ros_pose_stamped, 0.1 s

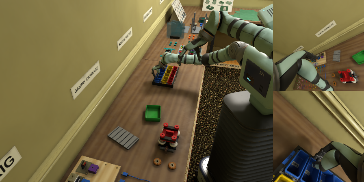R 452 -637 42, -1 6 -100, 79 -61 -4, 4, tips 12 28 105, 19 43 106, 5 47 105. L 468 -9 514, 0 0 -100, -100 0 0, 81, tips 13 10 103, 18 -89 104, 3 -90 105. Base. Camera 848 788 985, -13 -80 -59, -98 19 -4
right_pose: {position: {x: 0.4519, y: -0.6369, z: 0.0424}, orientation: {x: -0.897, y: -0.441, z: -0.009, w: 0.027}}
right_gripper: {position: 0.0044}
right_thumb: {thumb_x: 0.0119, thumb_y: 0.0280, thumb_z: 0.1045}
right_index: {index_x: 0.0193, index_y: 0.0435, index_z: 0.1059}
right_middle: {middle_x: 0.0050, middle_y: 0.0465, middle_z: 0.1048}
left_pose: {position: {x: 0.4681, y: -0.0091, z: 0.5139}, orientation: {x: -0.708, y: 0.707, z: 0.003, w: 0.001}}
left_gripper: {position: 0.0806}
left_thumb: {thumb_x: 0.0127, thumb_y: 0.0103, thumb_z: 0.1033}
left_index: {index_x: 0.0178, index_y: -0.0890, index_z: 0.1043}
left_middle: {middle_x: 0.0034, middle_y: -0.0895, middle_z: 0.1052}
base: {forward: 0.0000, left: 0.0000, turn_left: 0.000}

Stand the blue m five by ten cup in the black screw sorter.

right_pose: {position: {x: 0.4519, y: -0.6372, z: 0.0414}, orientation: {x: -0.897, y: -0.441, z: -0.009, w: 0.027}}
right_gripper: {position: 0.0193}
right_thumb: {thumb_x: 0.0119, thumb_y: 0.0232, thumb_z: 0.1045}
right_index: {index_x: 0.0192, index_y: 0.0576, index_z: 0.1053}
right_middle: {middle_x: 0.0050, middle_y: 0.0538, middle_z: 0.1049}
left_pose: {position: {x: 0.4684, y: -0.0096, z: 0.5138}, orientation: {x: -0.708, y: 0.707, z: 0.003, w: 0.001}}
base: {forward: 0.0000, left: -0.0001, turn_left: 0.000}
